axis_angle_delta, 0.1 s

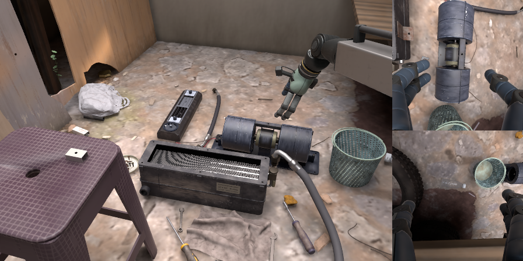R 655 107 481, 0 0 -100, 0 100 0, 126, tips 0 -75 146, 12 74 147, -12 74 147. L 653 533 261, 24 34 -91, 97 -1 26, 83, tips 0 50 146, 12 -49 147, -12 -49 147. Camera -313 536 857, 77 23 -60, 27 -96 -1

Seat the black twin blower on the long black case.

right position: 0.0 0.0 -2.4; rotation: 0.86 -0.51 0.06 0.1
left position: 0.0 0.0 -2.4; gripper: 8.3; thumb: 0.0 0.0 0.0; index: 0.0 0.0 0.0; middle: 0.0 0.0 0.0
